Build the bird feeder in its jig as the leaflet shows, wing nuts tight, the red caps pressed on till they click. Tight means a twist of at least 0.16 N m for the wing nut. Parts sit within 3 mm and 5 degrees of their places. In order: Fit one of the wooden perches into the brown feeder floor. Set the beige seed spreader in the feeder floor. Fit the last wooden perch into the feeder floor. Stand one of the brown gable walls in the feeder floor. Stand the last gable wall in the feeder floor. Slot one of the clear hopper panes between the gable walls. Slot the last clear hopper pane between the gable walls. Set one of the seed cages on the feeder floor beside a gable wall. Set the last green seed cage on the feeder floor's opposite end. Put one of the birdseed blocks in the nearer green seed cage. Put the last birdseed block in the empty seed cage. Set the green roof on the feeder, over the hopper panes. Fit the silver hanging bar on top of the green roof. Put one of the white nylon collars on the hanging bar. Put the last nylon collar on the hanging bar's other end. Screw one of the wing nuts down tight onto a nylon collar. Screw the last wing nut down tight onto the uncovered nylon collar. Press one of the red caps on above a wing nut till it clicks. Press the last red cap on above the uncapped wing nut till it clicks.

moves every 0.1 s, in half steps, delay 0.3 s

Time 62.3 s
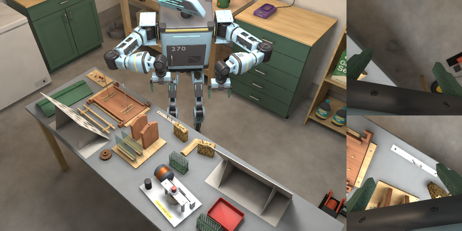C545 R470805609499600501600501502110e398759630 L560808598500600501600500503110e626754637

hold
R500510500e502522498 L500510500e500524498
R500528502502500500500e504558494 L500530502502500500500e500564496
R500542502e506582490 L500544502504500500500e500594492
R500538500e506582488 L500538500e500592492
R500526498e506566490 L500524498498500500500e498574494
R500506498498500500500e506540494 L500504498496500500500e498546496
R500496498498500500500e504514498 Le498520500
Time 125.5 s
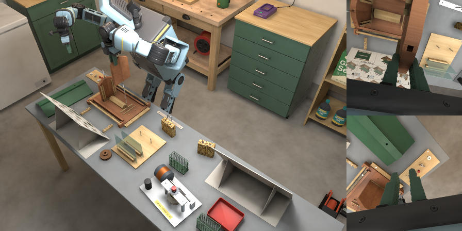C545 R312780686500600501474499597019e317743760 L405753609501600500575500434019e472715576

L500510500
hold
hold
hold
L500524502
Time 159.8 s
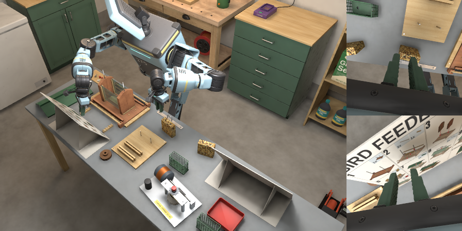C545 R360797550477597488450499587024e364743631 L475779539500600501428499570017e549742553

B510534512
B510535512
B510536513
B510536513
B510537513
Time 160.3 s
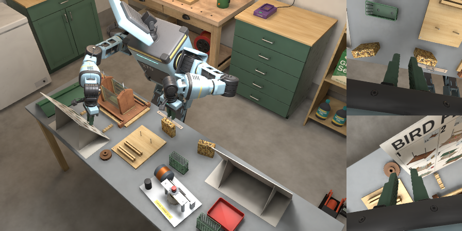C545 R376797531478597487446499584024e378743612 L492779524500600501425499567017e566742542

B511538513
B511539514
B511540514
B511540514
B511540514
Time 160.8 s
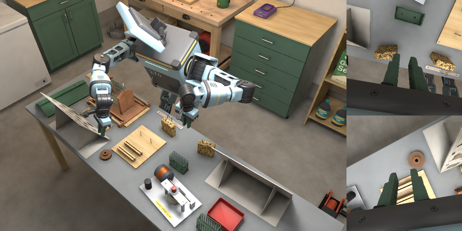C545 R397797510479597486442499582024e394743590 L512779509500600501422499563017e585742530

B511540515
B511540515
B512540514
B512540514
R500500500 B511540514
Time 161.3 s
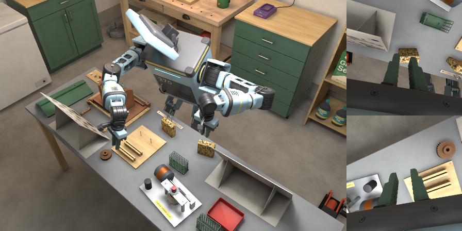C545 R420797488479597485438499578024e412743568 L535779493500600501419499558017e607742519

B511540514
B511540514
B511539514
B511538514
B511538513
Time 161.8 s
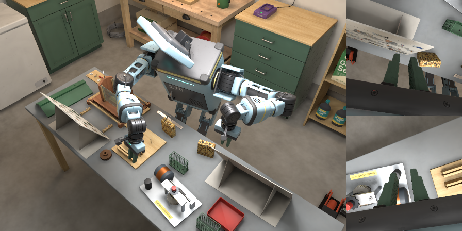C545 R444797467480597484434499575024e432742547 L559779479500600501416499554017e629742508

B510537513
B510536513
B510535512
B509533512
B509532512
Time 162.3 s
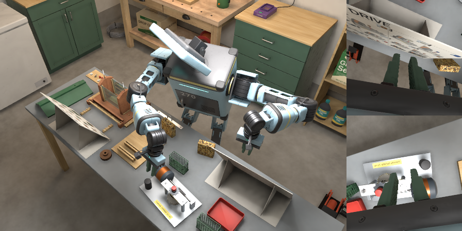C545 R467797449481597483430499571024e451743528 L582779467499600501413499549017e650742500

B509531511
B509530510
B508529510
B508527510
B507526509
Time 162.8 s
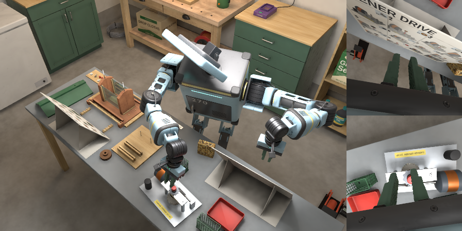C545 R488797434482597482427499568024e468743513 L602779457499600501411499545017e668742493

B507524508
B506522508
B506520508
B505519507
B505517506
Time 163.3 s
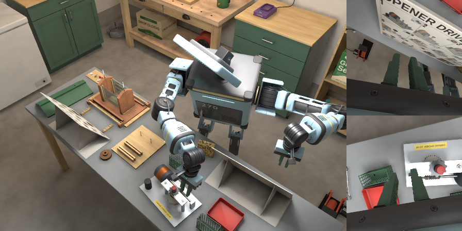C545 R506797423482597481424499566024e482743502 L618779450499600501409499542017e683742489

B504515505
B504513504
B503511504
B503509503
B502507503
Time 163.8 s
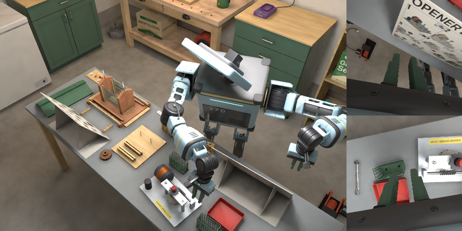C545 R518797416483597481423499564024e492743495 L629779446499600501408499540017e692742486

B501505502
B501503501
hold
hold
hold
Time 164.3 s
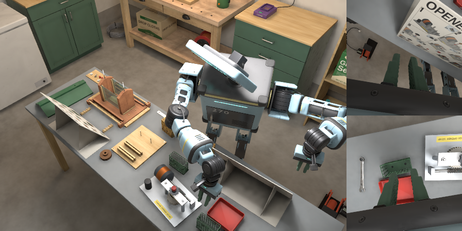C545 R523797413483597481422499563024e495743492 L634779444499600501408499539017e696742485

hold
hold
hold
R500504500
R498526502
R494554506
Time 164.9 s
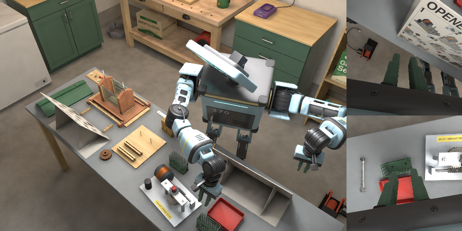C545 R523797413483597481422499563024e495743492 L634779444499600501408499539017e696742485

R492578508500498500500
R490592508
R490596510
R492586508
R496566506
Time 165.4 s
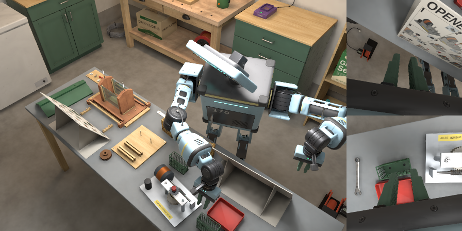C545 R521810415483597481422499562024e492750492 L634779444499600501408499539017e696742485

R496544506
R498522502
R498508500500498500500
R500500500
hold
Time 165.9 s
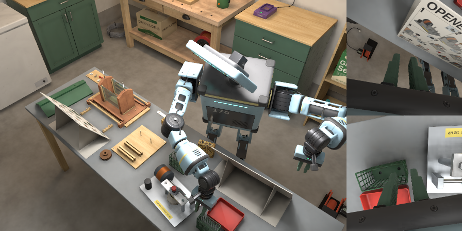C545 R519828417483597481422499562024e490758491 L634779444499600501408499539017e696742485

R500502500
R500516500
R502532502500502498500
R504542502
R502544502
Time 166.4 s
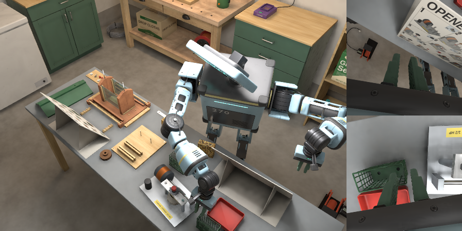C545 R519829417483597480421499562024e490759491 L634779444499600501408499539017e696742485

R500536500
R500524500
R500512500
hold
hold
